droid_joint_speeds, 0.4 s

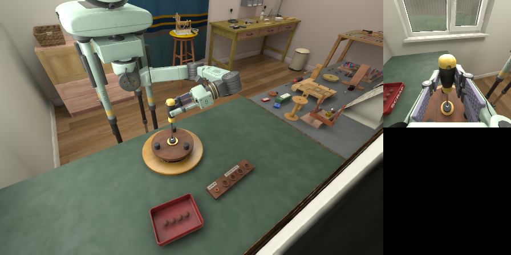R joints -72 91 74 90 17 92 75, 647 31 232, -26 -92 -30, -96 27 -1, 32. Torso joints 594. Base. Camera 1122 -218 619, -61 43 -67, 56 83 2

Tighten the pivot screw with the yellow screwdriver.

[0.26, 0.01, -0.01, -0.28, -0.02, 0.38, 0.11, 1.00, 0.000, 0.000, 0.000, 0.000]
